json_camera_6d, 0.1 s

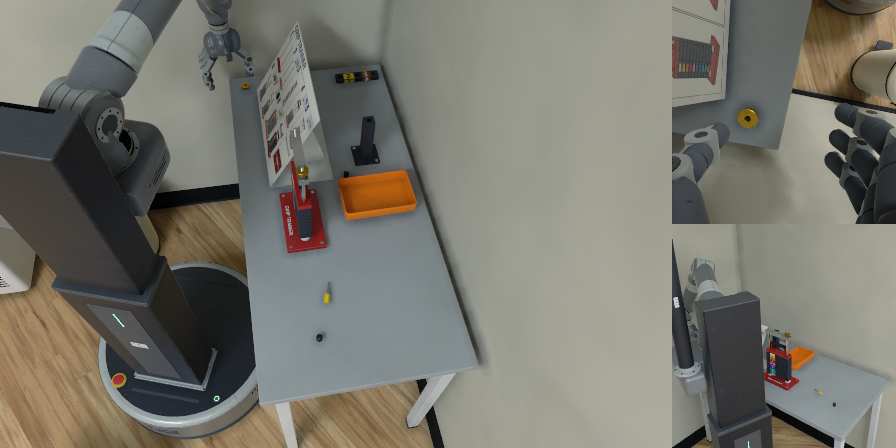R -356 -493 1702, -3 55 84, -95 25 -20, 109, tips 0 -72 176, 30 62 178, 0 61 178, -30 60 178. Base. Camera 1981, 3 -55 -84
{"arm": {"position": [-0.356, -0.493, 1.702], "rotation": [0.318, 0.798, -0.512, -0.948, 0.251, -0.197], "gripper": 0.109, "thumb": [0.000, -0.072, 0.176], "index": [0.030, 0.062, 0.178], "middle": [0.000, 0.061, 0.178], "ring": [-0.030, 0.060, 0.178]}, "base": [0.000, 0.000, 0.000]}

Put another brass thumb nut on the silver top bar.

{"arm": {"position": [-0.346, -0.497, 1.703], "rotation": [0.276, 0.808, -0.520, -0.961, 0.216, -0.175], "gripper": 0.091, "thumb": [0.000, -0.063, 0.176], "index": [0.030, 0.051, 0.178], "middle": [0.000, 0.050, 0.178], "ring": [-0.030, 0.048, 0.178]}, "base": [0.000, 0.000, 0.000]}
